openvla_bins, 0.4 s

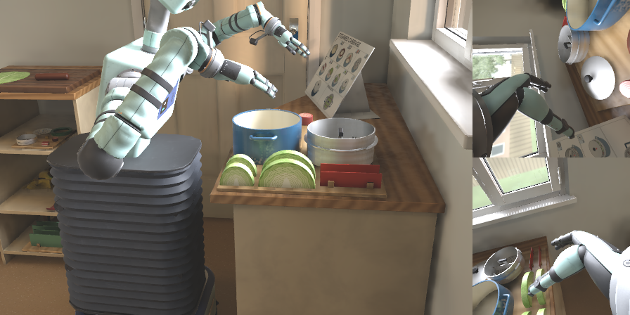R 42 -164 1166, 40 26 88, 82 33 -47, 81, tips 13 -10 103, 18 89 104, 3 90 105. L 217 -357 1745, 71 59 39, -30 -25 92, 81, tips 13 10 103, 18 -89 104, 3 -90 105. Base. Camera 589, -3 -93 -37

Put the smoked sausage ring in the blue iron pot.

128 128 128 128 128 128 255 128 128 128 128 128 128 128 128 128 84 157 144 139 99 214 255 128 128 128 128 128 128 128 128 128 128 128 128
